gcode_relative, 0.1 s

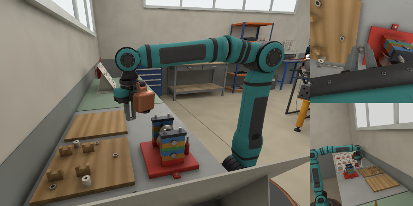R 617 -37 1015, 1 0 -100, -92 -39 -1, 16. Base. Camera 667 551 1282, -23 -91 -34, -97 25 -1

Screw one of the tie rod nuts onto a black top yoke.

G91 G1 X-21.1 Y1.3 Z6.5 A-0.1 B0.1 C4.5 S0.4
